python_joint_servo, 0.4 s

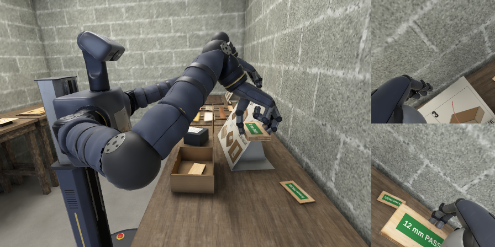R joints 96 48 -63 101 69 -98 49, 571 -232 286, 1 0 -100, 100 -4 1, 51, tips 15 13 124, 24 79 125, 6 80 125, -10 43 56, -22 42 51. L joints 102 22 -61 77 63 -102 47, 623 106 345, 0 0 -100, -100 0 0, 96, tips 15 12 123, 21 -106 124, 4 -106 125, -13 -107 122, -28 -104 102. Torso joints 607. Base. Camera 410 -744 475, -5 95 -31, 100 4 -4
right.servo_j([1.678, 0.830, -1.096, 1.760, 1.212, -1.703, 0.855])
right.gripper.move(0.051)
right.move_thumb(0.015, 0.013, 0.124)
right.move_index(0.024, 0.079, 0.125)
right.move_middle(0.006, 0.080, 0.125)
right.move_ring(-0.010, 0.043, 0.056)
right.move_little(-0.022, 0.042, 0.051)
left.servo_j([1.783, 0.381, -1.070, 1.350, 1.099, -1.779, 0.817])
left.gripper.move(0.096)
left.move_thumb(0.015, 0.012, 0.123)
left.move_index(0.021, -0.106, 0.124)
left.move_middle(0.004, -0.106, 0.125)
left.move_ring(-0.013, -0.107, 0.122)
left.move_little(-0.028, -0.104, 0.102)
torso.move(0.607)
base.move(0.000, 0.000, 0.000)

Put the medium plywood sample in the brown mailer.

right.servo_j([1.706, 0.939, -1.043, 2.052, 1.337, -1.826, 1.056])
right.gripper.move(0.037)
right.move_thumb(0.016, 0.028, 0.122)
right.move_index(0.023, 0.072, 0.124)
right.move_middle(0.006, 0.072, 0.124)
right.move_ring(-0.010, 0.044, 0.055)
left.servo_j([1.776, 0.384, -1.071, 1.357, 1.096, -1.776, 0.821])
torso.move(0.610)
